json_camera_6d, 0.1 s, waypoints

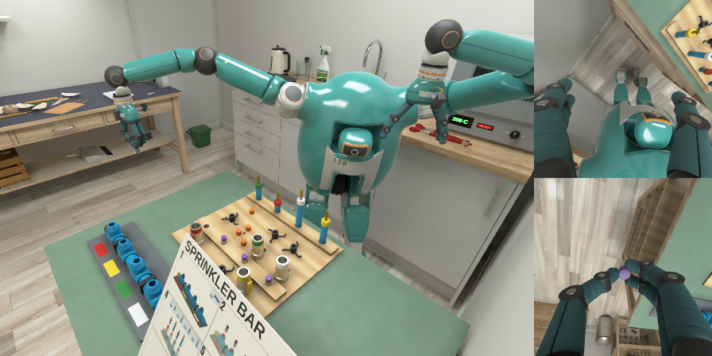R -484 -126 1052, 4 87 49, 88 21 -43, 6, tips 0 -13 145, 12 10 146, -12 10 146. L 386 -113 758, -2 84 54, -99 -7 8, 126, tips 0 75 145, 12 -74 147, -12 -74 147. Base. Camera 635, 2 -84 -53
{"right": {"position": [-0.484, -0.126, 1.052], "rotation": [0.475, -0.449, 0.757, 0.879, 0.208, -0.429], "gripper": 0.006, "thumb": [0.000, -0.013, 0.145], "index": [0.012, 0.010, 0.146], "middle": [-0.012, 0.010, 0.146]}, "left": {"position": [0.386, -0.113, 0.758], "rotation": [-0.105, 0.530, -0.841, -0.994, -0.072, 0.079], "gripper": 0.126, "thumb": [0.000, 0.075, 0.145], "index": [0.012, -0.074, 0.147], "middle": [-0.012, -0.074, 0.147]}, "base": [0.000, 0.000, 0.000]}

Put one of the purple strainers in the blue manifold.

{"right": {"position": [-0.484, -0.126, 1.051], "rotation": [0.472, -0.447, 0.760, 0.881, 0.205, -0.426], "gripper": 0.000, "thumb": [0.000, -0.008, 0.144], "index": [0.012, 0.007, 0.145], "middle": [-0.012, 0.005, 0.144]}, "left": {"position": [0.386, -0.112, 0.758], "rotation": [-0.106, 0.530, -0.841, -0.994, -0.070, 0.081], "gripper": 0.126, "thumb": [0.000, 0.075, 0.145], "index": [0.012, -0.074, 0.147], "middle": [-0.012, -0.074, 0.147]}, "base": [-0.006, -0.026, 0.174]}
